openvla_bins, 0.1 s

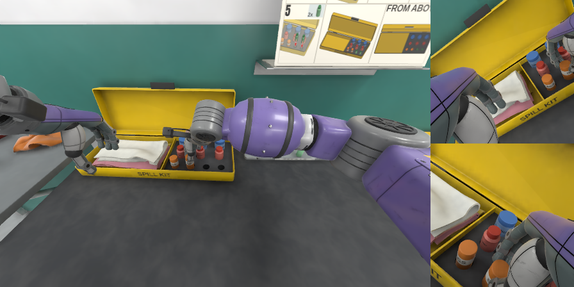R -88 44 490, -21 79 57, -18 -61 77, 20, tips 15 27 124, 24 62 125, 7 62 125, -10 43 56. L -253 27 322, 0 79 62, -1 62 -79, 60, tips 15 -9 124, 21 -84 125, 4 -84 125, -13 -85 121. Base. Head 0 38. Camera 412, 0 -79 -62

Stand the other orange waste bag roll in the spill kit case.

128 130 130 128 128 128 15 128 128 128 128 128 128 128 128 128 128 128 128 128 128 128 128 128 128 159 128 128 128 128 128 128 128 128 128 128 128 128 128 128 128 128 128
